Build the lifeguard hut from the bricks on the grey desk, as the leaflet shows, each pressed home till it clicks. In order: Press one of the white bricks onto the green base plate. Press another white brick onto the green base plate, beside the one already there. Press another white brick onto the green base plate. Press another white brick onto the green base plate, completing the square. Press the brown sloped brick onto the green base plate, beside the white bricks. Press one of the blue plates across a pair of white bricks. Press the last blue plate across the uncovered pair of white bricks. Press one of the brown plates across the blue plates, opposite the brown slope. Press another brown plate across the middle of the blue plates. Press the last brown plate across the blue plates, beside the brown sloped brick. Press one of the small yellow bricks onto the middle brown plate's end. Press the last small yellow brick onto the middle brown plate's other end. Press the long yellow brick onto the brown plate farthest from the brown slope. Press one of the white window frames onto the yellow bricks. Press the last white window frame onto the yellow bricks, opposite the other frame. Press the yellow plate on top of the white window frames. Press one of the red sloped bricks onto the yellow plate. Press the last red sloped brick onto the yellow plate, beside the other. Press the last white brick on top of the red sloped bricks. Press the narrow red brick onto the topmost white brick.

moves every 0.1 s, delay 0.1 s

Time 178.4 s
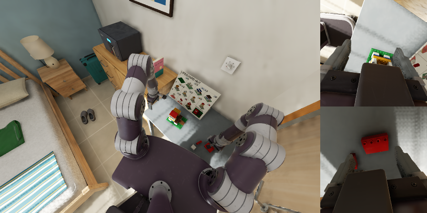C558 R600722299499600501556501417088e600595300 L486687374500600500551500586094e480568340

hold
hold
hold
hold
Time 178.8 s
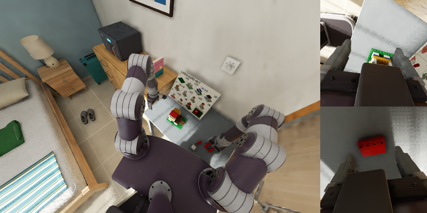C558 R602723298500600500556500417088e602596299 L486687374500600500551500586094e480568340

hold
hold
L500499498
hold
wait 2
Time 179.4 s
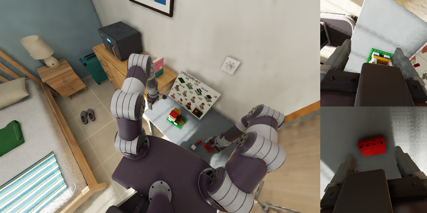C558 R602723298500600500556500417088e602596299 L487687374500600500551500586094e480568340

R500506501500499500492
R500514501
R500519501501499500500
R499519500
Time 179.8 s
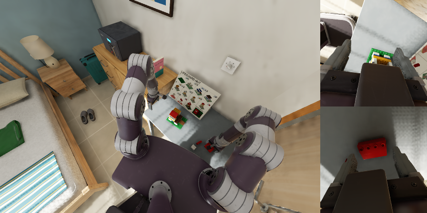C558 R602727299500600500557500418080e602599300 L487687374500600500551500586094e480568340

R499515499
R500510499
R500505499
hold
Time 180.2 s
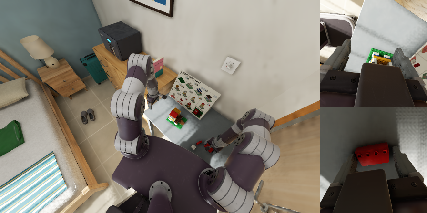C558 R602733299500600500557501418080e603606300 L487687374500600500551500586094e480568340

hold
R500499499500500500473
hold
R500500500
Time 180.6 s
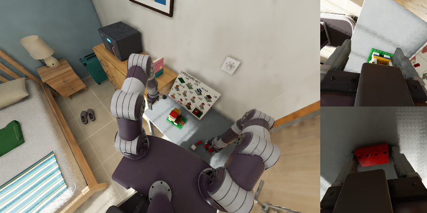C558 R602733299500600500557500418063e603606300 L487687374500600500551500586094e480568340

hold
hold
hold
R499491501500495500500
R498481503500487500500
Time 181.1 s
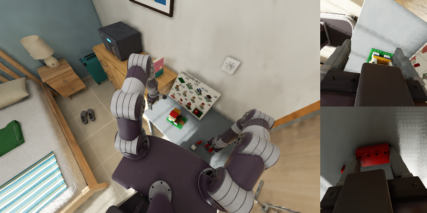C558 R602733299500600500558500418063e603606300 L487687374500600500551500586094e480568340

R495475510500473500500
R491474516500461500500
R489476520500454500500
R489480521500452500500
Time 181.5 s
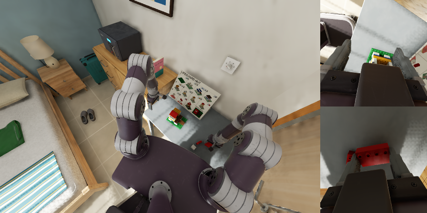C558 R599723304500600500587500450063e599597302 L487687374500600500551500586094e480568340

R489483521500450501500
R489486520500450501500
R488487520500449500500
R488488519501449500500
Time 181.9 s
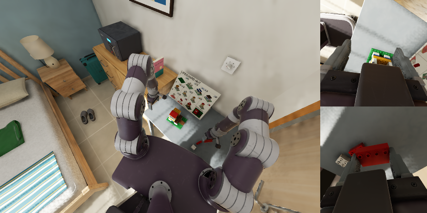C558 R594716313500600500598500521063e591590305 L487687374500600500551500586094e480568340

R487489519501449501500
R487490517500450501500
R487491518500449501500
R486491518500449501500
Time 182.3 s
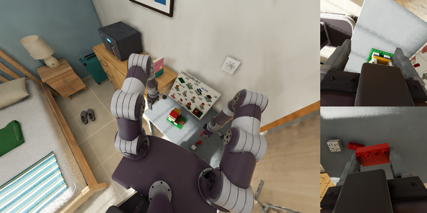C558 R589711322501600500557499582063e585586311 L487687374500600500551500586094e480568340

R485490519500449502500 L500499499
R485490520500449502500
R484490521501449501500
R482490522501451501500
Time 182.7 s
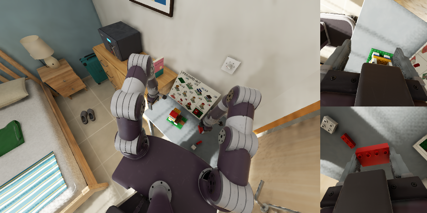C558 R583707330500600500487500599063e578583313 L487687374500600500551500586094e481568340

R479489525500452501500
R476488528500456501500
R469486536501469500500
R460484543501483500500
